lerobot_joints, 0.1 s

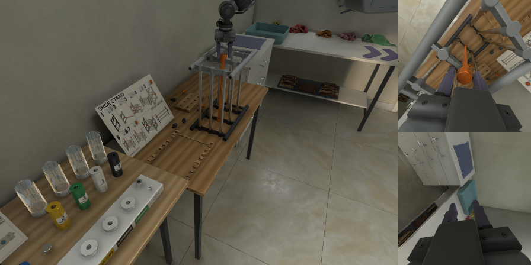R joints 2 55 -2 121 -48 -13 -28, 520 -253 469, 67 55 -50, 37 34 87, 40. L joints 27 107 -133 47 25 56 -87, -86 886 415, -1 0 -100, 12 99 0, 45. Torso joints 625. Base. Camera -1233 1276 862, 76 -18 -62, -22 -98 0
{"right_j1.pos": 2.3, "right_j2.pos": 54.9, "right_j3.pos": -1.9, "right_j4.pos": 120.5, "right_j5.pos": -47.8, "right_j6.pos": -12.6, "right_j7.pos": -28.3, "right_grip.pos": 42, "left_j1.pos": 27.3, "left_j2.pos": 106.7, "left_j3.pos": -133.2, "left_j4.pos": 46.9, "left_j5.pos": 25.4, "left_j6.pos": 55.9, "left_j7.pos": -87.3, "left_grip.pos": 48, "t1.pos": 625.4, "forward.pos": 0.0, "left.pos": 0.0, "turn_left.pos": 0.0}

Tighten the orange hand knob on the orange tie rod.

{"right_j1.pos": 2.2, "right_j2.pos": 54.9, "right_j3.pos": -1.9, "right_j4.pos": 120.5, "right_j5.pos": -47.7, "right_j6.pos": -12.6, "right_j7.pos": -28.4, "right_grip.pos": 42, "left_j1.pos": 27.7, "left_j2.pos": 107.1, "left_j3.pos": -132.0, "left_j4.pos": 47.4, "left_j5.pos": 22.6, "left_j6.pos": 56.2, "left_j7.pos": -83.5, "left_grip.pos": 49, "t1.pos": 625.5, "forward.pos": -0.1, "left.pos": 0.1, "turn_left.pos": 0.0}
